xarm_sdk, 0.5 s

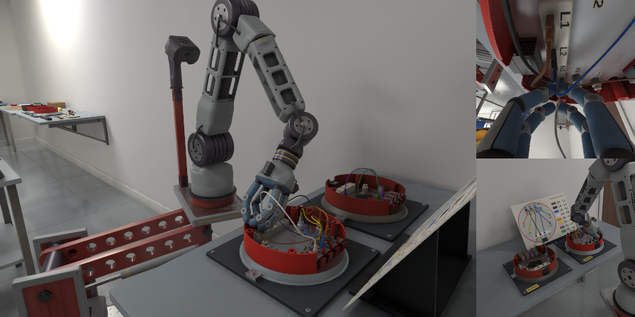R 293 -431 74, -60 -24 -77, 37 -93 0, 0, tips 17 -5 144, 18 9 147, -18 8 147, -18 -8 147. Base. Camera 23 -1037 414, 34 90 -27, 93 -36 -2
arm.set_servo_cartesian([293.4, -430.8, 73.8, 179.9, 39.9, 21.4])
arm.set_gripper_position(0)
arm.move_thumb(17.4, -4.6, 144.5)
arm.move_index(18.4, 9.3, 147.3)
arm.move_middle(-18.4, 8.1, 146.9)
arm.move_ring(-18.4, -8.2, 146.7)
base.move(0.0, 0.0, 0.0)

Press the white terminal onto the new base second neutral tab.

arm.set_servo_cartesian([292.1, -431.4, 59.5, 179.8, 39.9, 21.4])
arm.set_gripper_position(2)
arm.move_thumb(18.2, 33.0, 113.7)
arm.move_index(18.4, -45.9, 91.7)
arm.move_middle(-18.4, 8.3, 146.8)
arm.move_ring(-18.4, -8.3, 146.6)
